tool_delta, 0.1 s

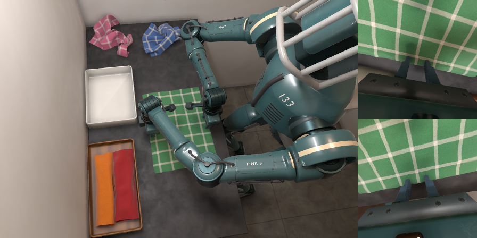R 177 1045 472, 0 100 1, -20 -1 98, 36. L -48 1046 429, 0 100 0, 20 0 -98, 36. Camera 1063, 5 91 42, 100 -6 0

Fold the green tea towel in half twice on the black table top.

R500500503 L500500503
